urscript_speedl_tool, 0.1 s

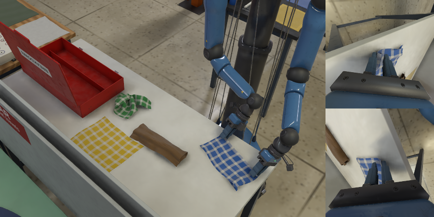R 332 1285 1055, -52 81 -26, 72 58 37, 15. L 440 1283 844, -52 81 -27, -72 -59 -36, 21. Base. Camera 1305, 2 72 69, 100 -3 0

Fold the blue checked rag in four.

speedl(in_tool([0.000, 0.000, 0.000, 0.00, 0.00, 0.00]), a=5) # right
rq_move(210) # right
speedl(in_tool([0.000, 0.000, 0.000, 0.00, 0.00, 0.00]), a=5) # left
rq_move(196) # left
set_base([0.000, 0.000, 0.00])
